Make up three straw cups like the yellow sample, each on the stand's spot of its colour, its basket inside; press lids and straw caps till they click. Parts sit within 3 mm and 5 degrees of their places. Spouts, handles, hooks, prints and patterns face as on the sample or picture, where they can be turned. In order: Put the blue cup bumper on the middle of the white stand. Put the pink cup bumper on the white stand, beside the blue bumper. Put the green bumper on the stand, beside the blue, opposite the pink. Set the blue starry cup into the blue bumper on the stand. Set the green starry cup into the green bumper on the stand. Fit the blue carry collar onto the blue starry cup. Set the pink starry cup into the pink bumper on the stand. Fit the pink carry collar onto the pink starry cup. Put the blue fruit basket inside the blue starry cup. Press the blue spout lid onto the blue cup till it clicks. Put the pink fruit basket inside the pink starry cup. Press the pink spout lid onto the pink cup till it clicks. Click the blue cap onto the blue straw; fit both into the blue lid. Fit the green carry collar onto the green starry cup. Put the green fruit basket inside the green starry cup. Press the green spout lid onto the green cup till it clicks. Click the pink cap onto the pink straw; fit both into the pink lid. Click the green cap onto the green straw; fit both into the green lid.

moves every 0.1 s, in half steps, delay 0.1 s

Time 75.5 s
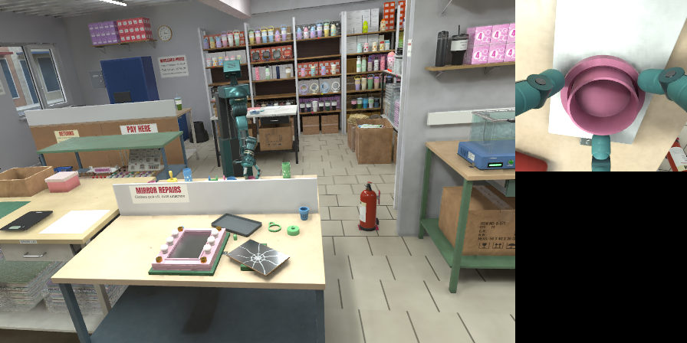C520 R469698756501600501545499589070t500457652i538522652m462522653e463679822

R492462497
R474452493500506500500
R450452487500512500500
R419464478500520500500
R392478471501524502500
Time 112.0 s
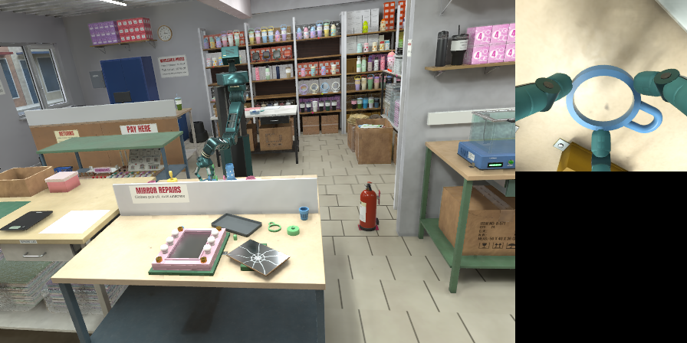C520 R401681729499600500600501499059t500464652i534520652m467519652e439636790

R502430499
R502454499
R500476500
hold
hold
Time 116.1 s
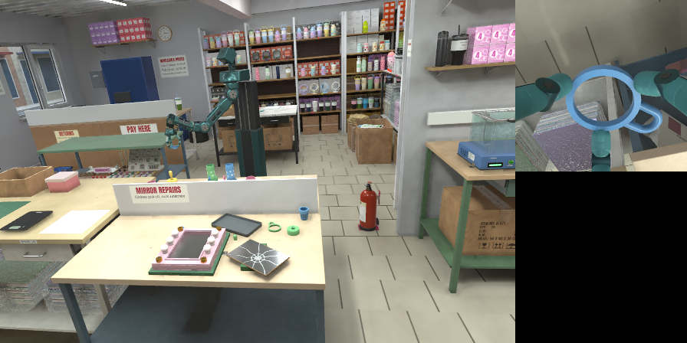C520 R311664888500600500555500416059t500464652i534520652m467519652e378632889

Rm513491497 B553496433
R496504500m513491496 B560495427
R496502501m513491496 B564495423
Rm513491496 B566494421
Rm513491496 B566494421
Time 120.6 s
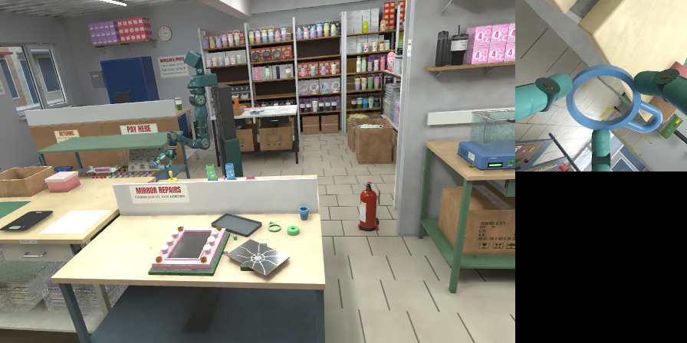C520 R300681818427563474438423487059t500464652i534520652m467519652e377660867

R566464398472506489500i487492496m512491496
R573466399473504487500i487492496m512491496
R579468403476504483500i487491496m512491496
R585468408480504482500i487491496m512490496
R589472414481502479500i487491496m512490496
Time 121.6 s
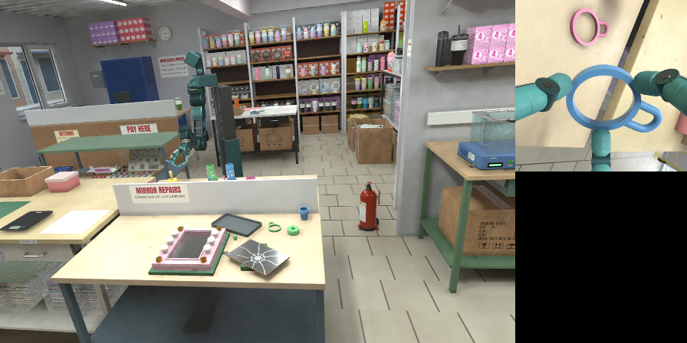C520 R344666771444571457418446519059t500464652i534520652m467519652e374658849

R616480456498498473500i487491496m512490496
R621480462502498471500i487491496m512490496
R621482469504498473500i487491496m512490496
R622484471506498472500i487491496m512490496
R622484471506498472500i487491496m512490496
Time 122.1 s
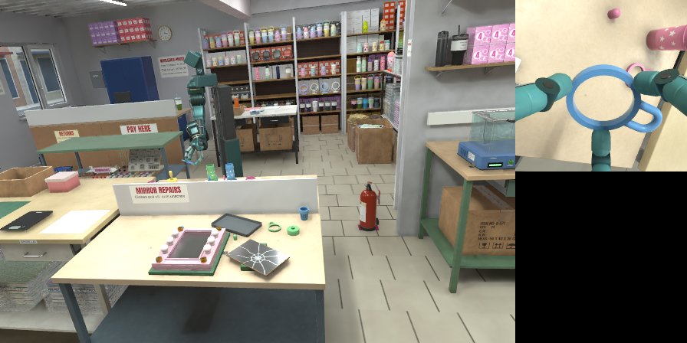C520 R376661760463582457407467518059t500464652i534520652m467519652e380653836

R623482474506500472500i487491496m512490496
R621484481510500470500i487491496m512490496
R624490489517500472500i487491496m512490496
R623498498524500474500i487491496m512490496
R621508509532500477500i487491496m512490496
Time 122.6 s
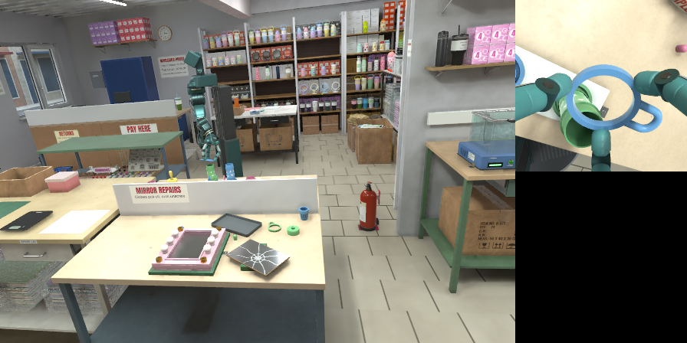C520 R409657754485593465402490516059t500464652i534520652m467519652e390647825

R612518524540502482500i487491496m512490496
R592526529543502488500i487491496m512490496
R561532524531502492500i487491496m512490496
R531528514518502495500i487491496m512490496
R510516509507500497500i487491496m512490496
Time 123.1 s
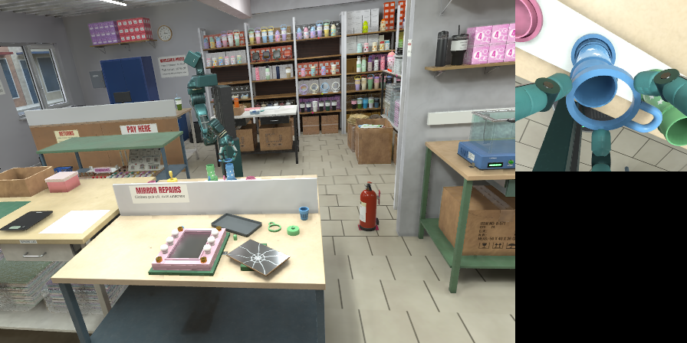C520 R436663760497600497401498516059t500464652i534520652m467519652e399640817

Ri487491496m512490496
R498500501i487491496m512490496
Ri487491496m512490496
R499502498i487491496m512490496
R496508500i487491496m512490496
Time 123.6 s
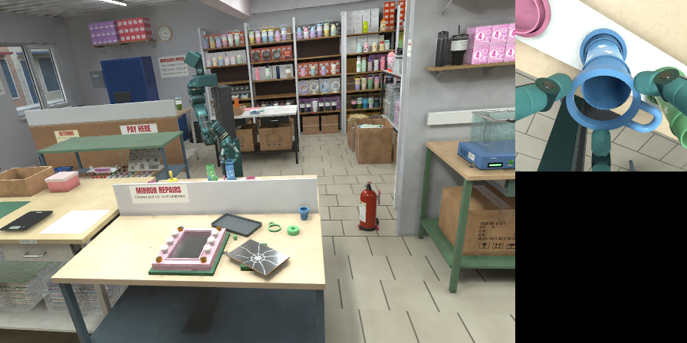C520 R437665761499600500401499516059t500464652i534520652m467519652e400640817

R494514500i487491496m512490496
R494516500i487491496m512490496
R497516499i487491496m512490496
R500516500i487491496m512490496
R500518500i487491496m512490496
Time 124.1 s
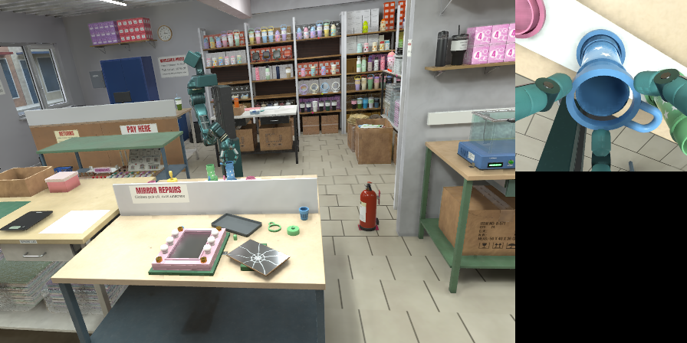C520 R436668761499600500401499516059t500464652i534520652m467519652e399641818

R500520500i487491496m512490496
R500522500i487491496m512490496
R501522502i487491496m512490496
R501518502i487491496m512490496
Ri487491496m512490496
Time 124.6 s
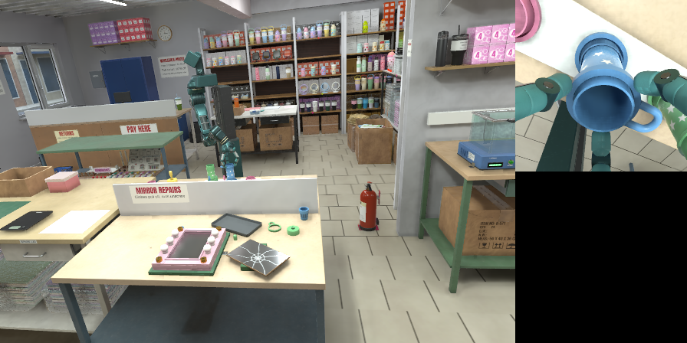C520 R436674761499600500401499516059t500464652i534520652m467519652e398643820

Ri487491496m512490496
Ri487491496m512490496
Ri487491496m512490496
Rt500506498i492494498m507494498
Rt500501500i499499500m501499500
R500500500t500499500i501500500m499500500
Rt500499500i501501500m499501500
Rt500498500i502501500m499501500
Rt500498500i502501500m498501500
Rt500492500i506503500m494504500
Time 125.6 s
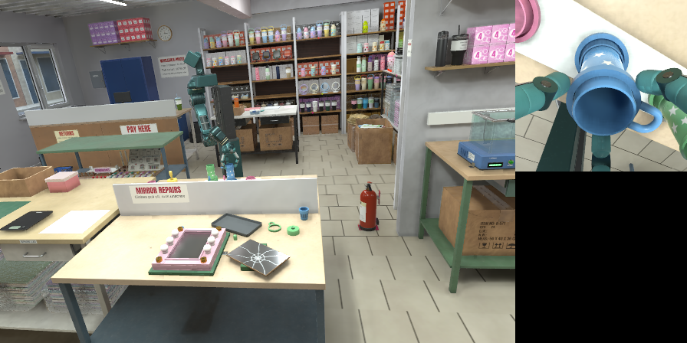C520 R436674761499600500401499516063t500462652i536521652m465520652e398643821

Ri505503500m495503500
Ri503502500
hold
R497492499502502499500t500503500i496498500m503498500
R494474496m504498500
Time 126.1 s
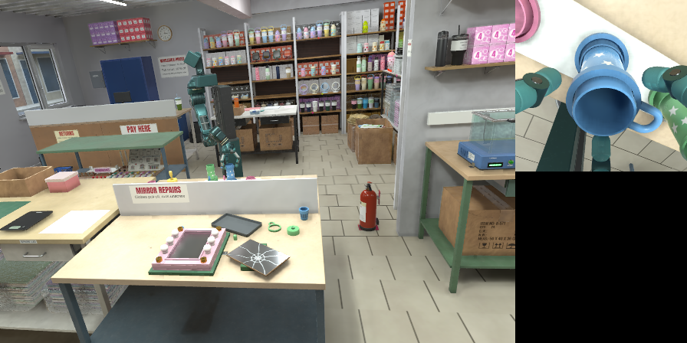C520 R436674761499600500401499516076t500454652i541524652m460523652e398643821

R483456489500508500500t500501500i499500500m501500500
R460442479500520500500t500501500i498499500m501499500
R431440466500530500500t500506499i493496499m507496499
R408446456500540500500t500501500i498499500m501499500
R393458451500546500500
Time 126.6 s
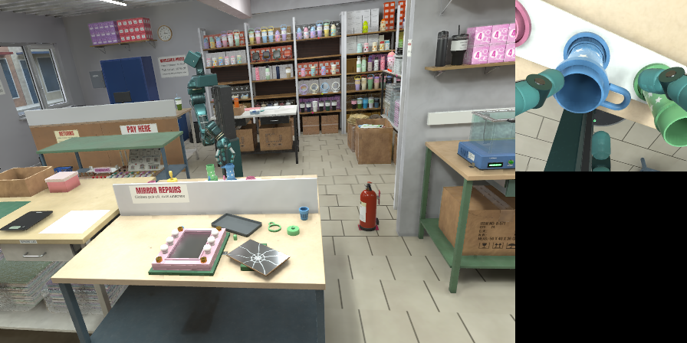C520 R428663757499600501404499529067t500458652i537521652m464521652e395640816

R388462449500546500500
R387464451501546502500
R387464451501546502500
R388466453498546501500
R387466456498544501500
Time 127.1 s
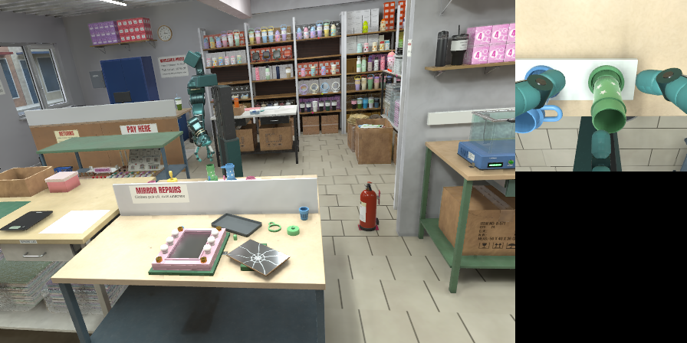C520 R399653744500600502424499565067t500457652i536521652m464521652e383634808

R384466459498542501500
R382466460500542500500
R382466462500542500500
R383464463499542503500
R384466465499540503500
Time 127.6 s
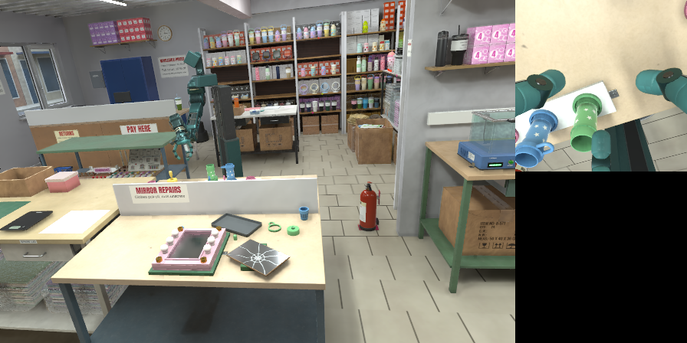C520 R369644733501600501455499590067t500457652i536521652m464521652e369625801

R383466468498540501500
R381464469498540501500
R380464471499538503500
R382466472499536503500
R387468475498534501500
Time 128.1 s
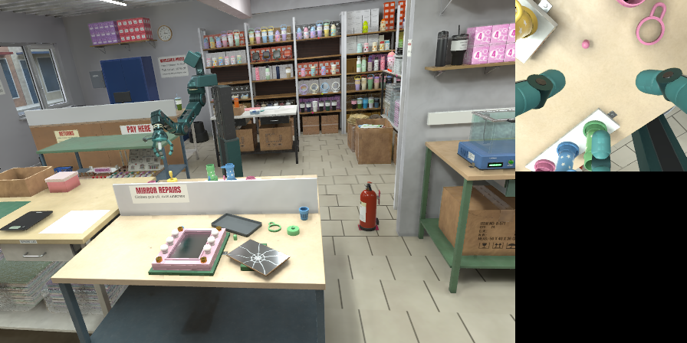C520 R338635724500600501490499600067t500457652i536521652m464521652e354610795

R400470478498532501500
R425476484498524501500
R453486490499514503500
R481494495
hold
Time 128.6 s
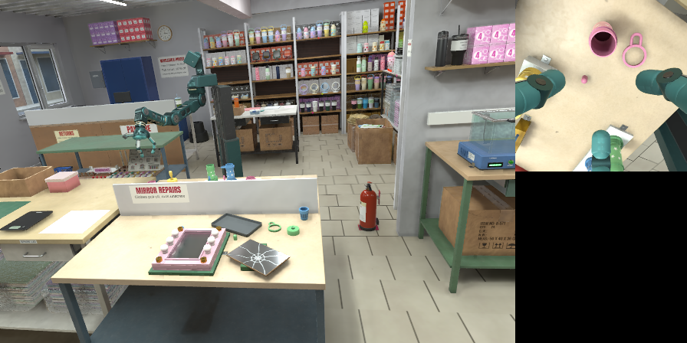C520 R315628720501600501515499599067t500457652i536521652m464521652e344592793

R502500499
hold
R500502500
R500510500e500512500
R501522502e500524500
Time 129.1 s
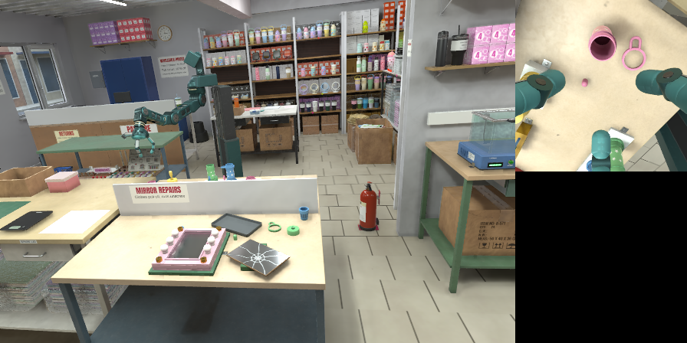C520 R314628719500600500515500599067t500457652i536521652m464521652e344592793

R501534502e500536500
R500544500e500542500
R500556500e501550502
R500548500e500544500
R500540500e500542500
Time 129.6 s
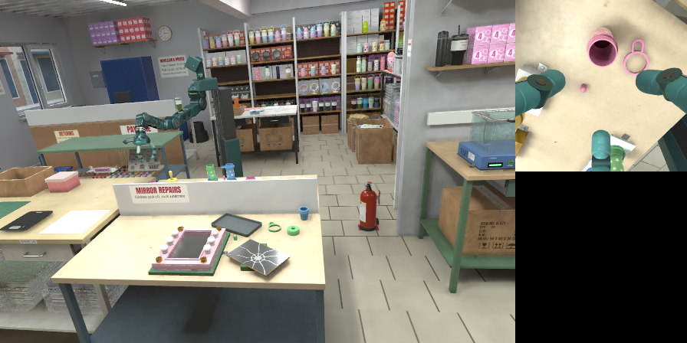C520 R314638719500600500515500599067t500457652i536521652m464521652e344602793

R500540500e500542500
R500542500e500542500
R500540500e500542500
R500540500e500542500
R500542500e500542500
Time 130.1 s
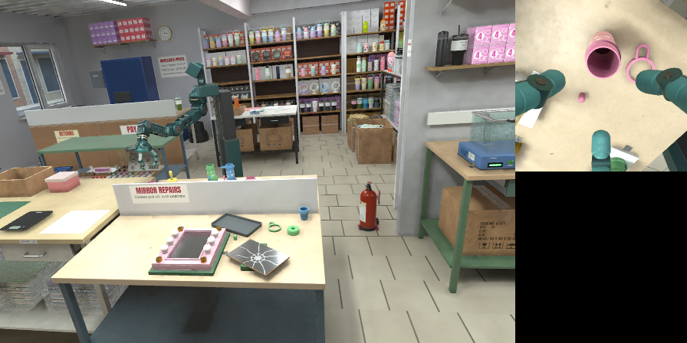C520 R314649719500600500515500599067t500457652i536521652m464521652e344613793

R500542500e500542500
R500542500e500542500
R500540500e500542500
R500542500e500544500
R500542500e500544500
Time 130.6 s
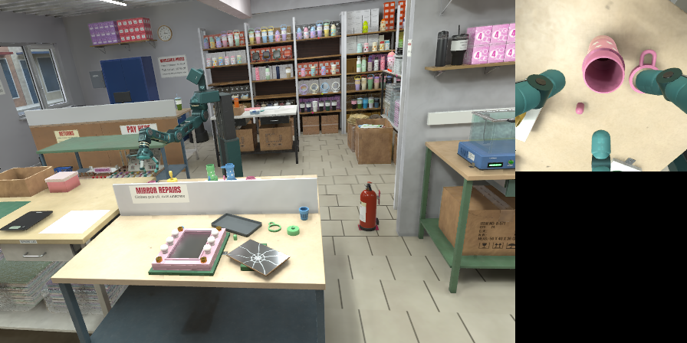C520 R314660719500600500515500599067t500457652i536521652m464521652e344624793

R500536500e499540498
R500524500e498528501
R500512500
R501502502
hold
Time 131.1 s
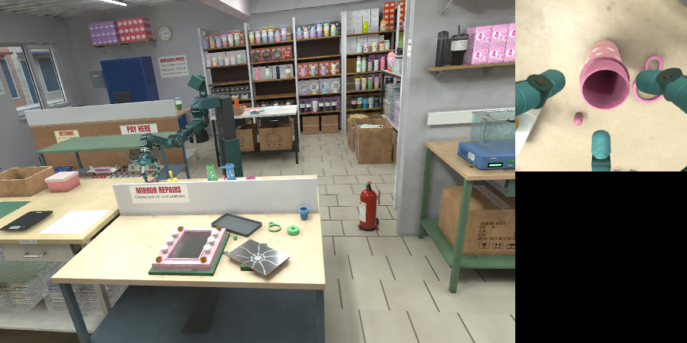C520 R314668719500600500515500599067t500457652i536521652m464521652e344632793

hold
hold
R501518504
R502538506499502498500
R502552506
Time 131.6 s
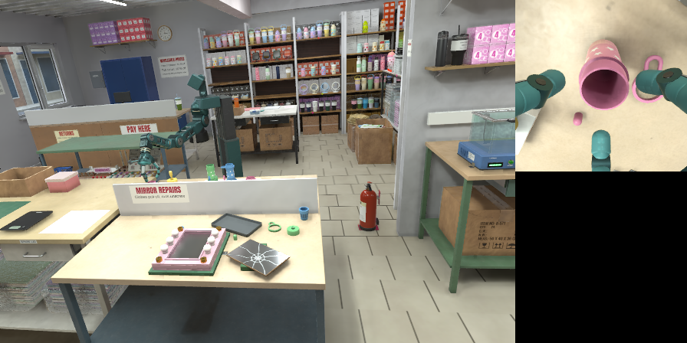C520 R314669719500600500515500599067t500457652i536521652m464521652e344633793

R501556502
R500552500
R500544500t500503500i498499500m502499500
R500532500t500505500i496498500m504498500
R500522500
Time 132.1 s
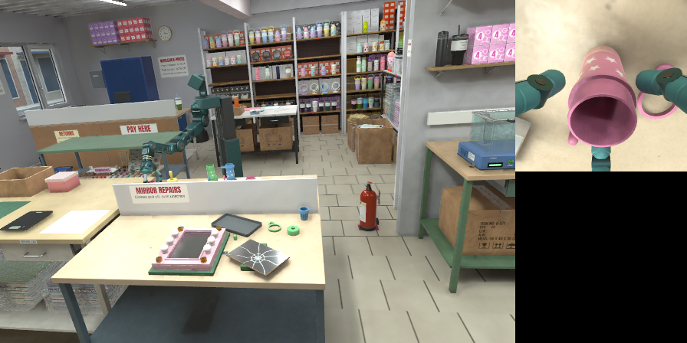C520 R315682720501600500516500599066t500458652i536521652m464521652e345641795

R501512502t500505500i496498500m504498500
Rt500505500i496498500m504498500
R500500500t500505500i496498500m504498500
Rt500505500i496498500m504498500
Rt500505500i496498500m504498500
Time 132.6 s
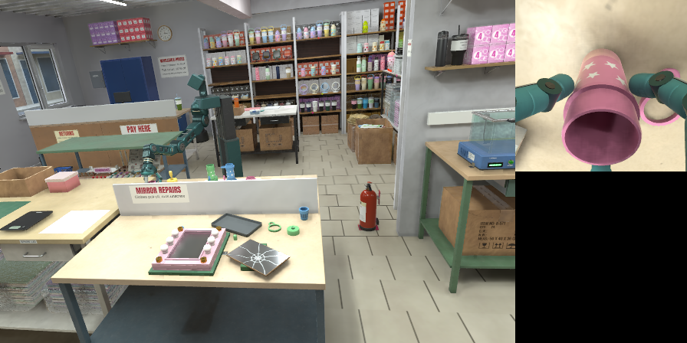C520 R315685720501600500516500599052t500466652i530517652m470517652e345643796

Rt500500501i499500500m504498500
R500496500t500504498i494497498m505497498
R504482500500498500500t500513495i484491493m515491494
R510464498500496500500t500521491i474485487m524486488
R533452496500488500500t500522491i473484486m526485487
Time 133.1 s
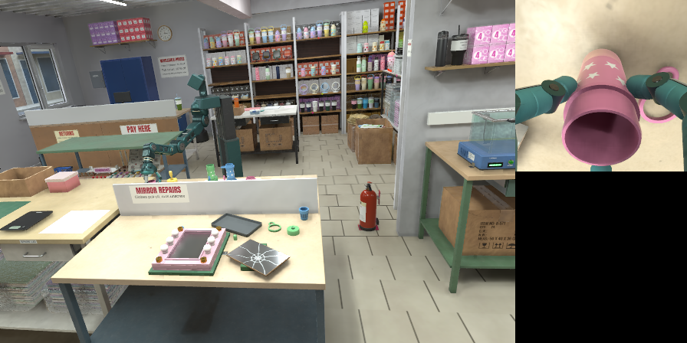C520 R315683720501600500515500599046t500469652i528516652m473516652e345642796

R559446492500480500500
R586448490500472500500
R607452489500466500500m524486488
R617462492500462500500i474484487
R618468495500460500500
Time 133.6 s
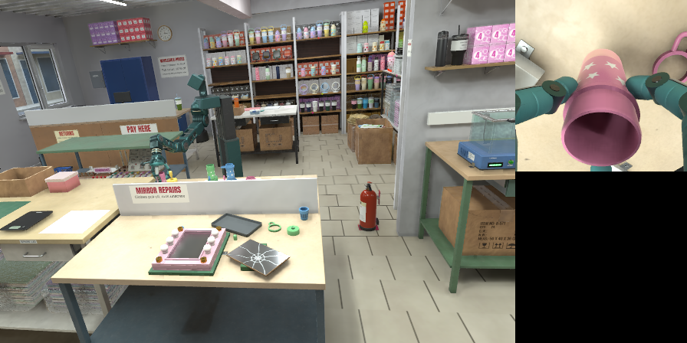C520 R335670718500600500492500600045t500469652i528516652m474515651e352641792

R620476499500458500500
R621484503502458499500
R622492507502458499500
R621494509502458499500
R621494514499458498500
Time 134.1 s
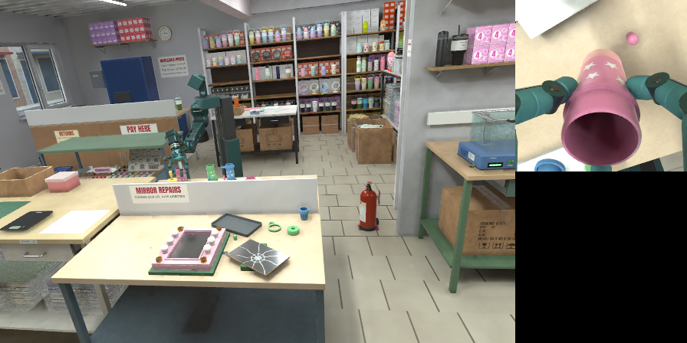C520 R367666718500600500456500590045t500469652i527516652m474515651e366643789

R622492517499458498500
R620492523499458498500
R621492526502456499500
R618494530502456499500
R617492532500456500500
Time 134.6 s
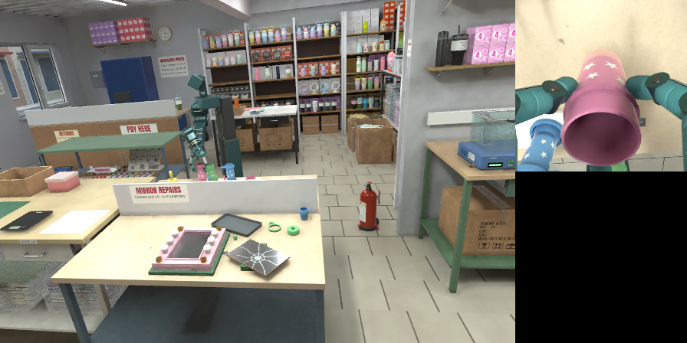C520 R399664724500600500425500566045t500469652i527516652m474515651e381645789

R617492537499456498500
R616492539499456498500
R613492542502454499500
R614494546502454499500i474484487
R611494550500454500500i474484487
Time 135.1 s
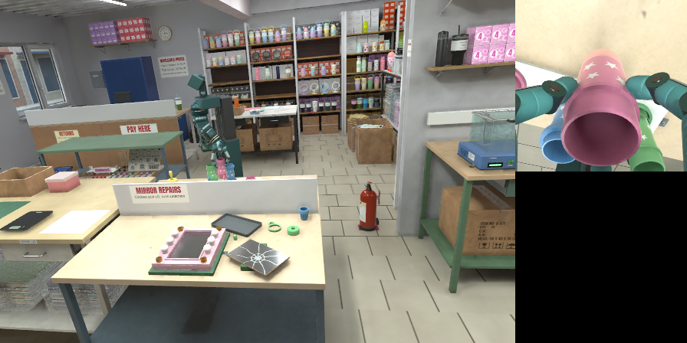C520 R429662734500600500405500530045t500469652i527516652m474515651e398644790

R611500554500454500500i474484487
R608510557500452500500i474484487
R604520559502454499500i474483487
R594530556501456497500i474483487
R585534553501460497500i475483487
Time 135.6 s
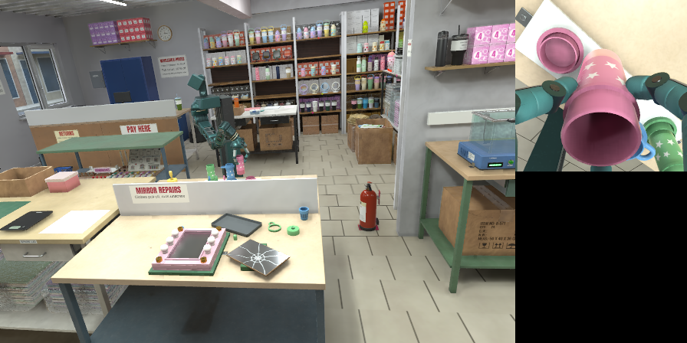C520 R458665748500600500401500488045t500469652i527516652m474515651e414642795

R563536540500470500500i475483487
R538530526500480500500i475483487
R517518511i475483487
R503504503i475483487
Ri475483487
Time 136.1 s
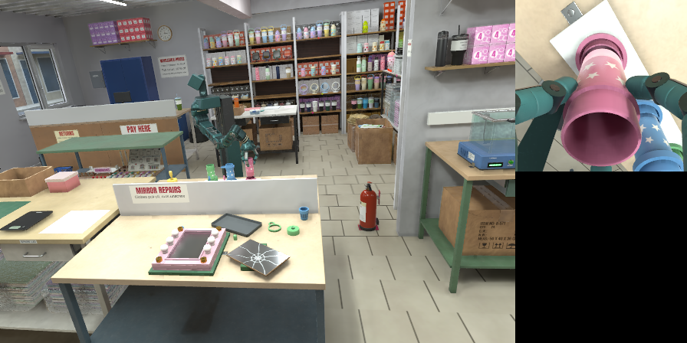C520 R469672756500600500405500469045t500469652i527516652m474515651e422644800

Ri475483487
R500500500i475483487
R498508501i475483487
R497514503501502497500i475483487
R497518503i475483487
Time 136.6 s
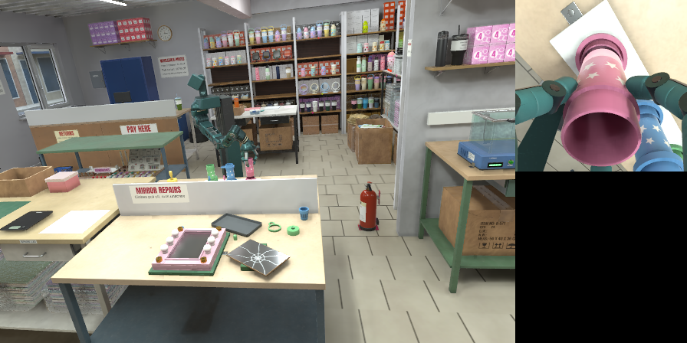C520 R469673756500600500405500469045t500469652i527516652m474515651e421644800

R498518501500502500500i475483487
R498516501i475483487
R500516500i475483487
R500518500i475483487
R500522500i475483487
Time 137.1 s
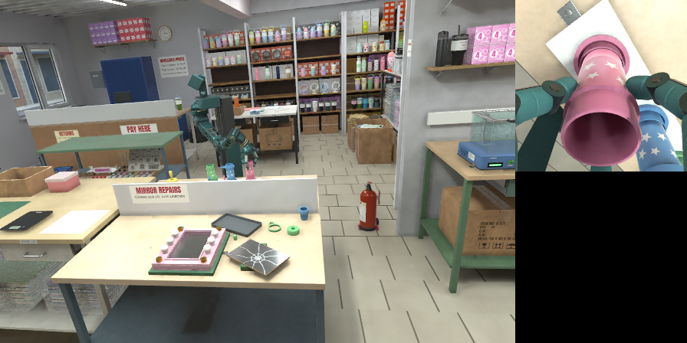C520 R469677756501600501405501470045t500469652i527516652m474515651e421648801

R499526503i475483488
R500534500i475483488
R502532499i475482488
R500526500i475482487
R498520501i475482487
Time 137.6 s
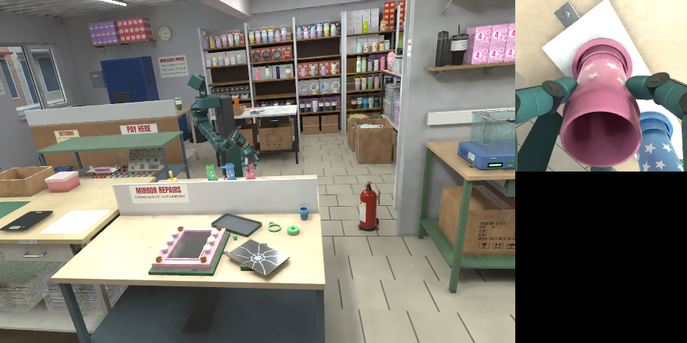C520 R469682756501600500405501470045t500469652i527516652m474515651e420650802

R498514501i475482487
R500508500i475482487
R500500500i475482487m524486488
R500498500i475482487
Ri475482487
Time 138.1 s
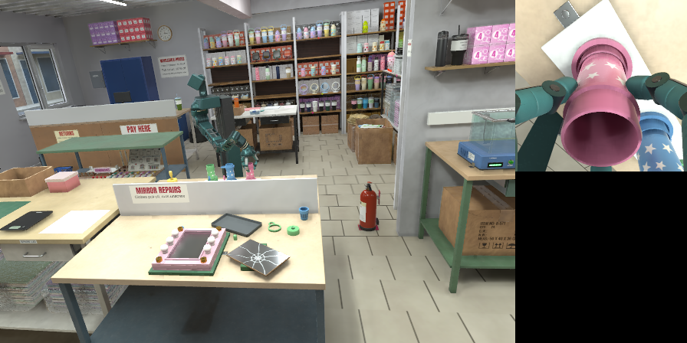C520 R469682756501600501405501470045t500469652i527516652m474515651e420650802

Ri475482487
Ri476482487
R500500500t500516494i481486492m519489492
Rt500506498i493495498m507496498
R500498500t500499500i501500500m499500500
Rt500499500
Rt500498500i501501500m499501500
Rt500498500i501501500m499501500
Rt500494500i505503500m495503500
Rt500492500i507504500m492505500
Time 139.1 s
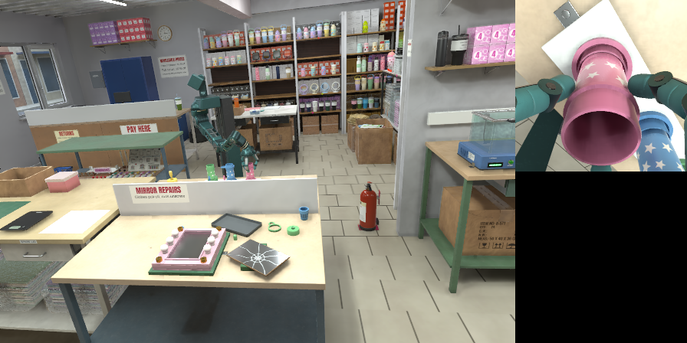C520 R469681756501600501405501470051t500466652i530517652m471517652e420650802

hold
hold
hold
R500480500
R498456501
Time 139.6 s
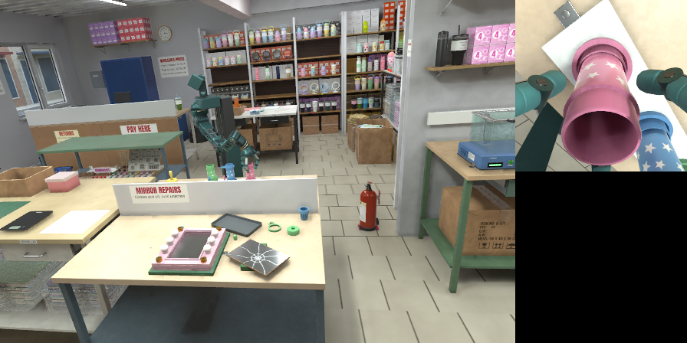C520 R469681756501600501405501470067t500458652i537521652m464521652e420650802

R495430498500502500500
R487418494500506500500t500496500i503502500m497502500
R465426486500514500500t500495500i504502500m496502500
R439448476500524500500
R412468461499538498500
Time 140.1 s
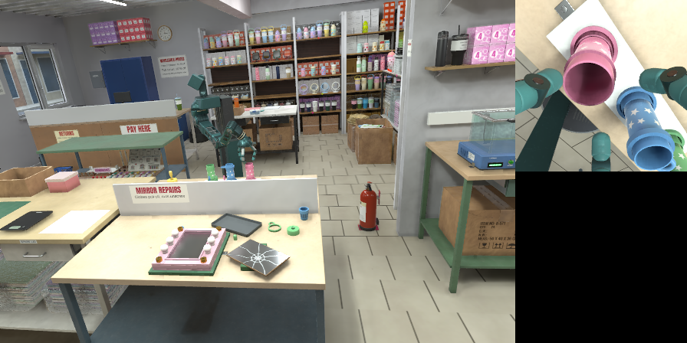C520 R464664754501600500403501477074t500455652i539523652m461523652e420642799

R392482454499548498500
R381494453499552498500
R379498459499550498500
R378504466500548500500
R377508470500548500500
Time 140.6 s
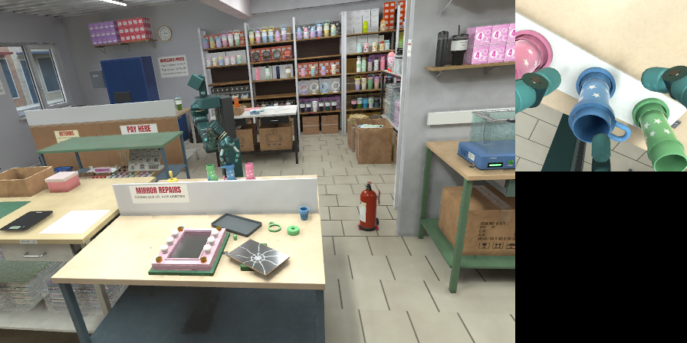C520 R435660743503600499402503519076t500454652i540523652m460523652e404648794

R377516474501546502500
R377520481503544501500
R380522488503544503500
R384526493503542503500
R384530493501542504500
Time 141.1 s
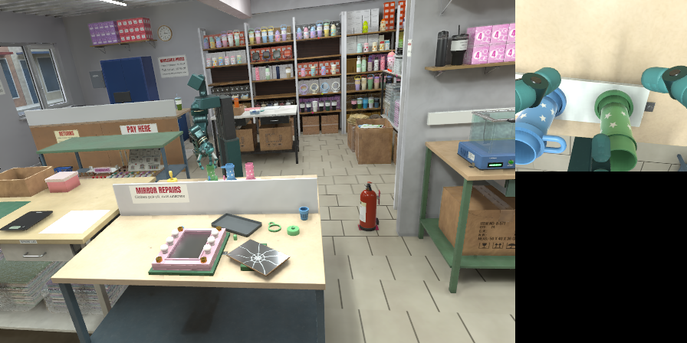C520 R403665738502600500418502557076t500454652i540523652m460523652e386655793

R382536494501542502500
R382540498501544502500
R380542501500544500500
R382542505500542500500
R381542507501542502500
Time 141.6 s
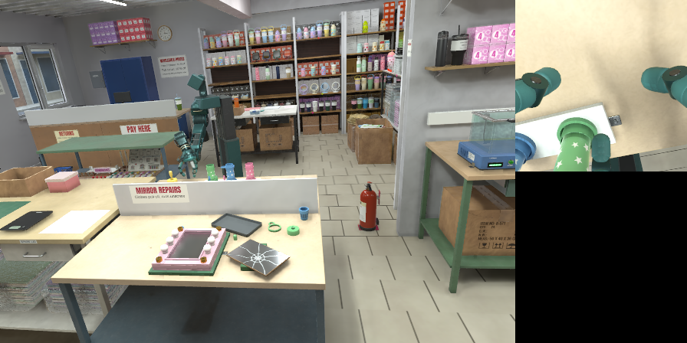C520 R372675737501600500446501584076t500454652i540523652m460523652e371662798

R380540512499544503500
R382542515501544502500
R381542520501544502500
R383542524501542502500
R388542526499540503500
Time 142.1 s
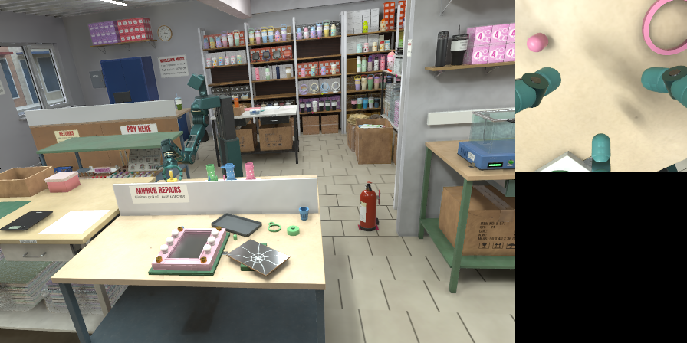C520 R341686741501600500483500599076t500454652i540523652m460523652e357668806

R400542525498538501500
R427540522500528500500
R456534515501516502500
R481518505501508502500
R494506502
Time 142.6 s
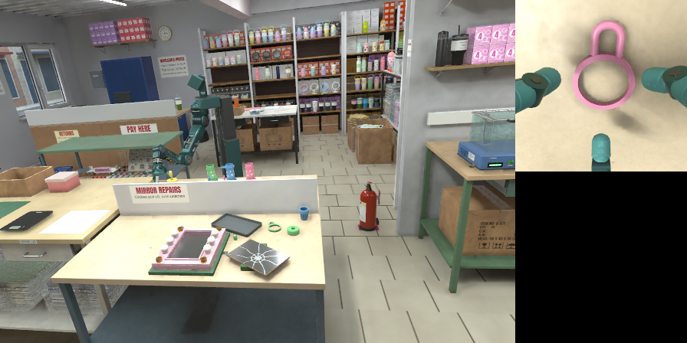C520 R321696746500600500508500600076t500454652i540523652m460523652e349672813

hold
R500500500
R500502500
R503510501500498500500
R503522501
R503526501499498503500
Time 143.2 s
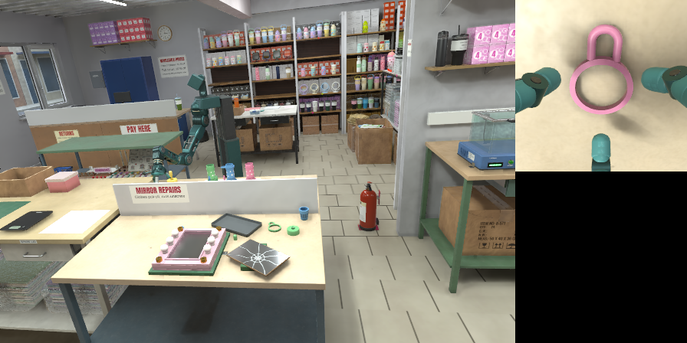C520 R321697746500600500509500600076t500454652i540523652m460523652e350673814

R500526500t500502500i498499500m502499500
R500522500500500500500t500505500i496498500m504498500
R500516500
R500508500t500504500i496498500m504498500
Rt500504500i496498500m504498500
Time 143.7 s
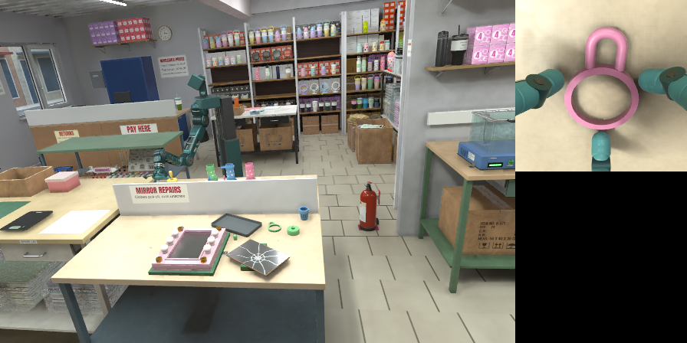C520 R321703746500600500508500600069t500457652i538522652m463522652e351675816

Rt500504500
Rt500504500i496498500m504498500
Rt500504500i496498500
Rt500501500i499499500m501500500
R500498500t500504499i494496499m506497499
R500486500t500509498i488493497m511493497
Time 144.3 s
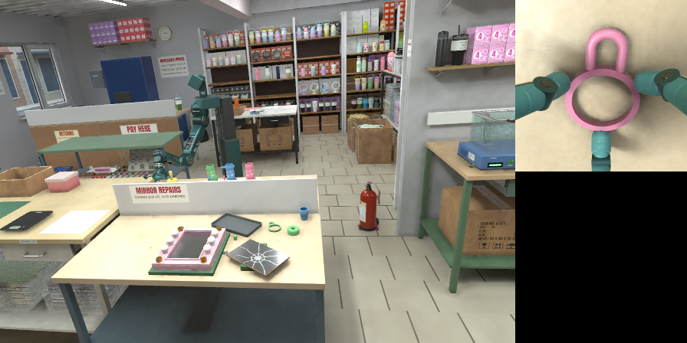C520 R321703746500600500508500600062t500462652i535520652m466520652e351675816

R500468500t500511497i486492496m514492496
R500440500
R500418500
R500400500
R500394500
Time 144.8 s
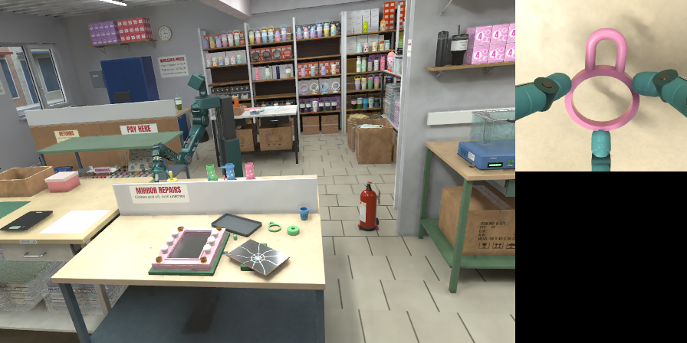C520 R321689746500600500508500600059t500463652i533519652m467519652e349671812

R498398501
R498408501
R500430500
R500454500
R500478500
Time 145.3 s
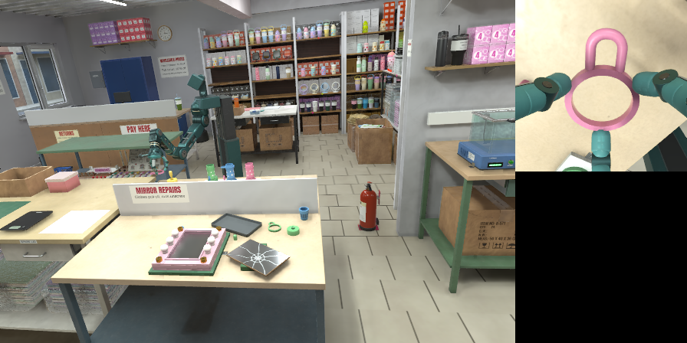C520 R321667746500600500508500600059t500463652i533519652m467519652e344658804

R500492500
hold
hold
hold
B494500494
B484500483
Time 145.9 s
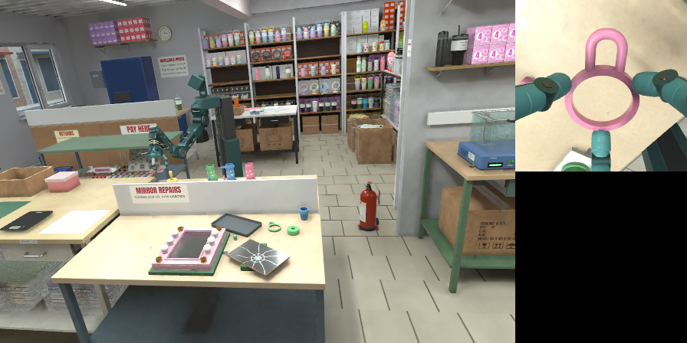C520 R321665746500600500508500600059t500463652i533519652m467519652e344656803

B473501468
R504496505 B462502456
R502496506 B452502446
B444503439
R503498501 B439504431
